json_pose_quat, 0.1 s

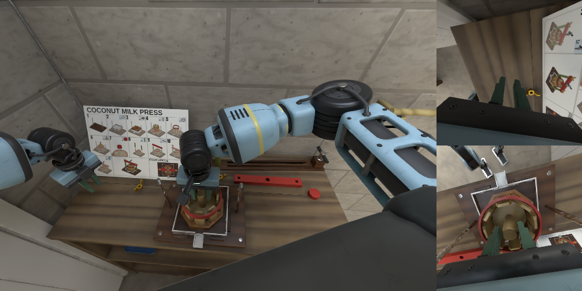R 410 -43 135, 0 0 -100, 34 94 0, 35. L 563 308 109, 0 1 -100, 73 -68 -1, 18. Base. Head -16 45. Camera 145 -22 617, 68 -19 -71, -27 -96 0
{"right": {"position": [0.410, -0.043, 0.135], "rotation": [0.001, -0.174, -0.985, -0.001], "gripper": 0.035}, "left": {"position": [0.563, 0.308, 0.109], "rotation": [0.004, -0.916, -0.400, -0.001], "gripper": 0.018}, "base": [0.000, 0.000, 0.000], "head": [-0.278, 0.785]}

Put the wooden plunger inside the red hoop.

{"right": {"rotation": [0.000, -0.174, -0.985, -0.002], "gripper": 0.046}, "left": {"position": [0.563, 0.308, 0.110]}}
